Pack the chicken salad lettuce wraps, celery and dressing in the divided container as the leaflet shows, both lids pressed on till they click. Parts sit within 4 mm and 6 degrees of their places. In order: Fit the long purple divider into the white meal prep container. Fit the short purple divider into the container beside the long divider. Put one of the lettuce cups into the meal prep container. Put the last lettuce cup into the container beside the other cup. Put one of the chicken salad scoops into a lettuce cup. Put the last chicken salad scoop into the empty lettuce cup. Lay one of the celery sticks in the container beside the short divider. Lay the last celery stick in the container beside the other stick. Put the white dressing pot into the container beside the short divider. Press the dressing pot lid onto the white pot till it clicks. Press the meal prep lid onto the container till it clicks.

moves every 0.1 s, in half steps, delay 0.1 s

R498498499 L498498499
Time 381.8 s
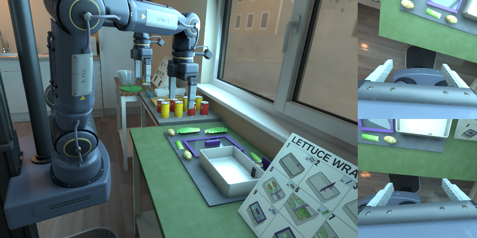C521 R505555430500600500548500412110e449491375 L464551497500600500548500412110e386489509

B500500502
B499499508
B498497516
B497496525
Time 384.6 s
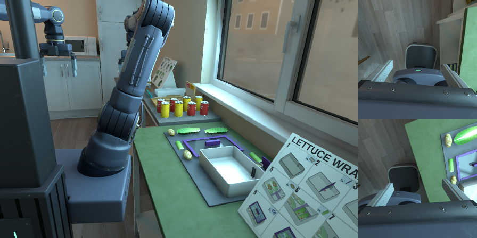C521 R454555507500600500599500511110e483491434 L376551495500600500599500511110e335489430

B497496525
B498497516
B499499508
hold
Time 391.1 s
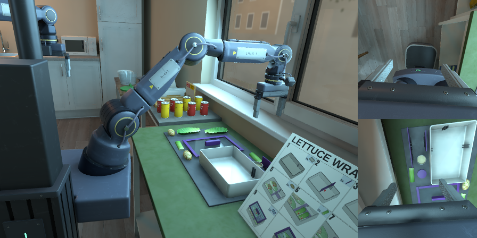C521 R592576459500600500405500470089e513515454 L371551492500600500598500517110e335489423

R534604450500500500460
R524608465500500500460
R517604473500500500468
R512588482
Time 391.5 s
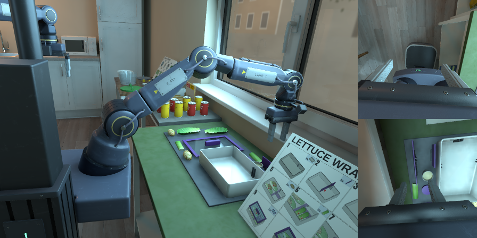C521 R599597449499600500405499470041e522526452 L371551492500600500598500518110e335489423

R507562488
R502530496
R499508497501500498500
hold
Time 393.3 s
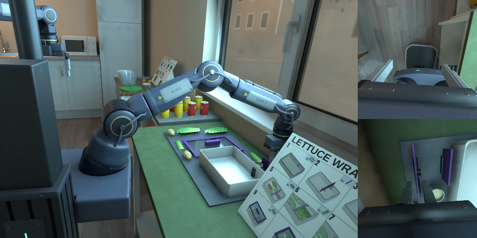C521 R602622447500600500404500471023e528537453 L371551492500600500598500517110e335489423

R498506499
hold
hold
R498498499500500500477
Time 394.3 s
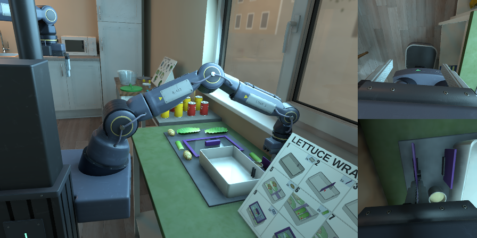C521 R602624447500600500404500471003e529538453 L371551492500600500598500518110e335489423

hold
R499474497
R499448497
R498424499
R495416497500496500500
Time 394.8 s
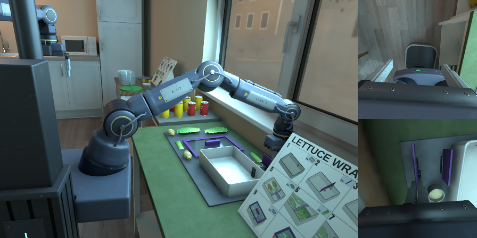C521 R602619446500600500404500471003e528535452 L371551492500600500598500517110e335489423

R473426490500472500500
R448448483498446499500
R431470481498430499500
R426486478498422499500
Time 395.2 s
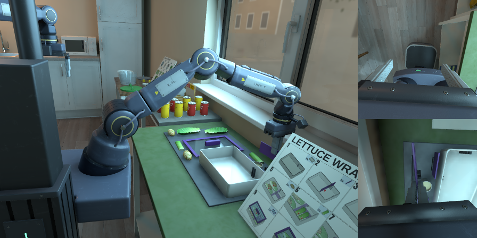C521 R596605445501600500412500452003e521523451 L371551492500600500598500518110e335489423

R424496477498418499500
R420498475498416499500
R422498476498416499500
R422498476499416497500
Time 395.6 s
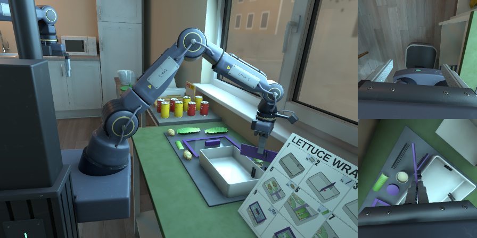C521 R580603440502600499454500411003e509509447 L371551492500600500598500518110e335489423

R424500477499420497500
R429504480499426497500
R447512485500442500500
R463516489500460500500
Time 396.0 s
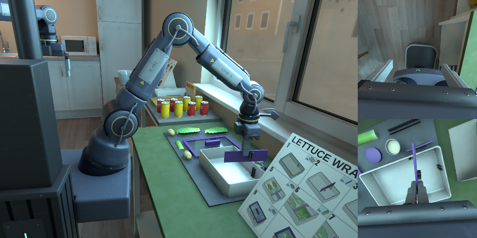C521 R564604436505600501512500401003e498499440 L371551492500600500598500518110e335489423

R481512494500480500500
hold
hold
R499498497
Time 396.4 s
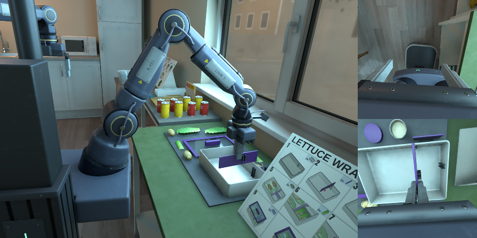C521 R560606435505600502531500405003e497498439 L371551492500600500598500518110e335489423

R499500497
R498510499
R498518499
R495514497
R495508497499500502500
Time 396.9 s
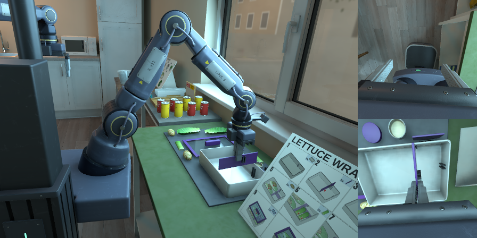C521 R560609435505600502530500405003e498499440 L371551492500600500598500518110e335489423

R496506498499500506500
R500510500498500508500
R500516500499500506500
R498520499
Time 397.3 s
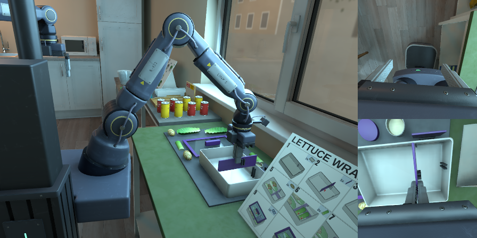C521 R559611434501600501530500405003e500500441 L371551492500600500598500518110e335489423

R499526497
R499530497
R498534499
R498532499
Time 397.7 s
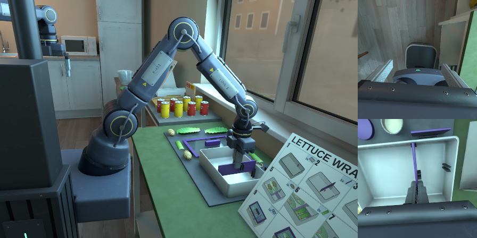C521 R559617434500600500531500405003e504503442 L371551492500600500598500518110e335489423

R498526499
R498516499
R498508499
hold
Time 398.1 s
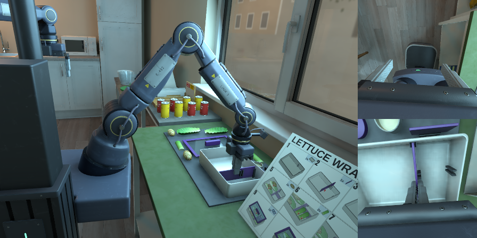C521 R560623435500600500530500405003e507506443 L371551492500600500598500518110e335489423

hold
hold
R498498499500500500517
hold
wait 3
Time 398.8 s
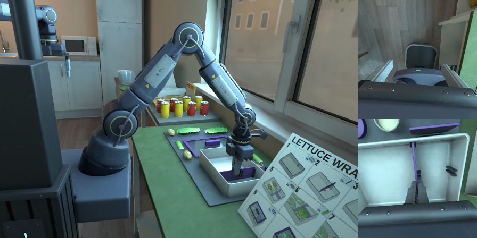C521 R559623435500600500530500405005e508506443 L371551492500600500598500517110e335489423

hold
hold
hold
R498462499
R501430498500504500500
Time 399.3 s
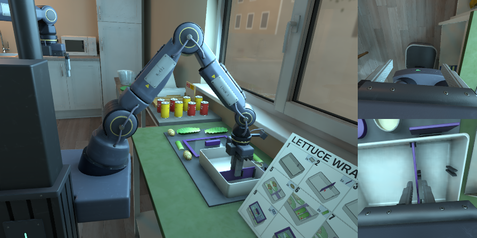C521 R559622435500600500530500405020e508506443 L371551492500600500598500518110e335489423

R515430497500528500500
R533454497500556500487
R546476500500574500500
R548488499500580500500
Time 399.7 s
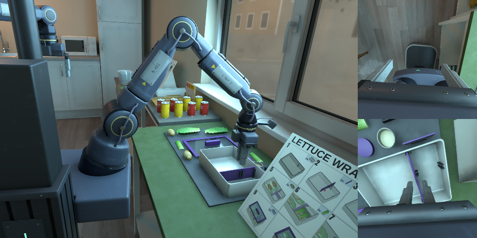C521 R564610434500600500503500400020e503502442 L371551492500600500598500518110e335489423

R548496499500582500500e532528513
R551498498500586500500
R549500497500584500500
R547500498500582500500
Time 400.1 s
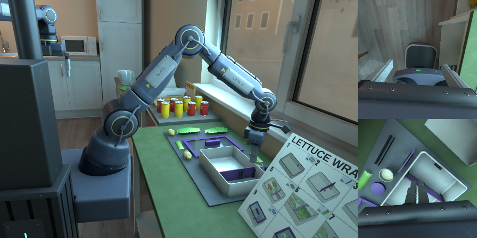C521 R575609434500600500445500417004e509508446 L371551492500600500598500517110e335489423

R544504499500578500500
R541510500501568498500
R530518498501554498500
R522520496500540500500
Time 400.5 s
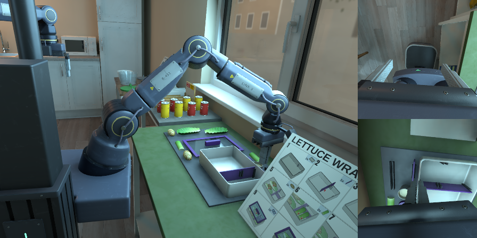C521 R585611434500600500410500457004e516516449 L371551492500600500598500517110e335489423

R513514498500522500500
hold
hold
hold
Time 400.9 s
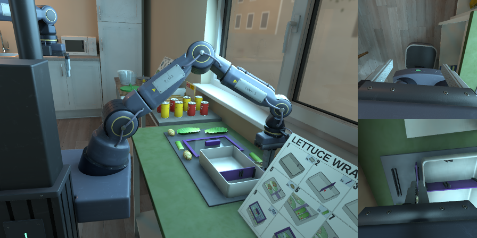C521 R587614434499600500405499470004e519520450 L371551492500600500598500517110e335489423

R500502500500500500506
R503506499
R503510499
R500512500
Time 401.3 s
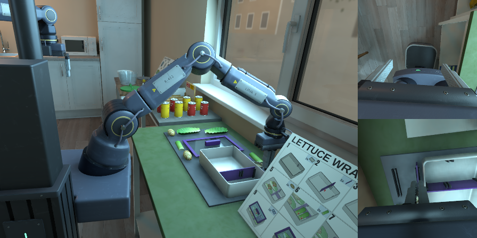C521 R588615434499600500405499470010e520521451 L371551492500600500598500518110e335489423

R498512499
R496510498
R495510497
R495510497
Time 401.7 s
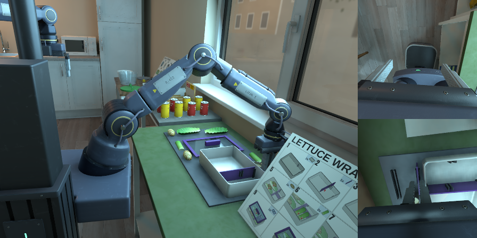C521 R588617434499600500405499470010e521522451 L371551492500600500598500517110e335489423

R496512498
R496516498
R496518498
R496516498
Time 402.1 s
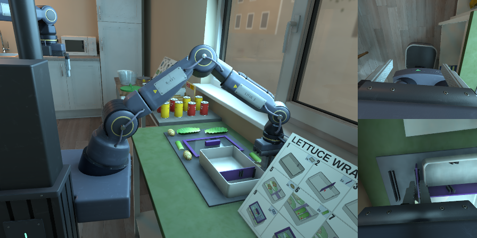C521 R587620434499600500405500470010e521523451 L371551492500600500598500518110e335489423

R496514498
R496510498
hold
hold
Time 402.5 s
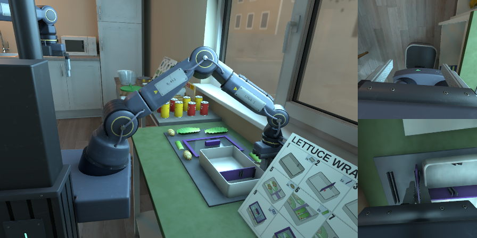C521 R587623434500600500405500470010e522525451 L371551492500600500598500518110e335489423

R497500496500500500491
hold
hold
hold
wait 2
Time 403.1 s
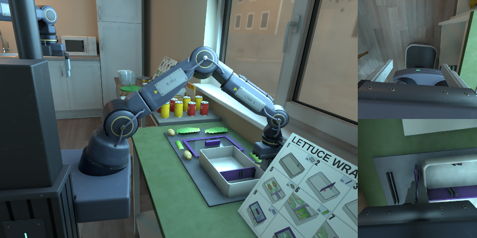C521 R587623434499600500405499470003e522525451 L371551492500600500598500518110e335489423

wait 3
R498474499
R498448499
R498424499
R495416497
